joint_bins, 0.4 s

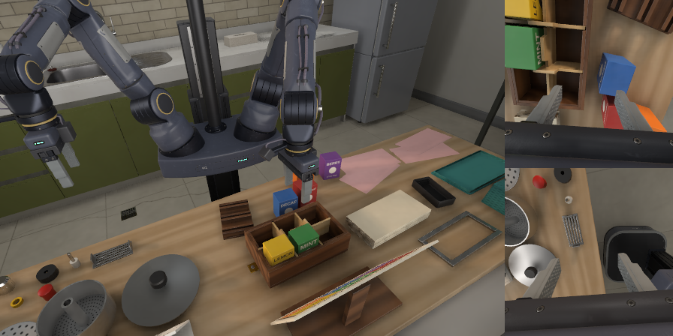R joints 37 4 21 99 -22 73 -105, 375 -382 252, 0 0 -100, -100 -8 0, 76. L joints -18 35 -8 97 -19 54 -56, 480 141 131, 1 0 -100, -98 -18 -1, 70. Torso joints 475. Base. Camera 983 -80 599, -79 17 -58, 26 96 -7

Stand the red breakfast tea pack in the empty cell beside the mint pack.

128 128 128 128 128 128 128 176 139 91 121 179 119 110 119 162 128 128 128 128
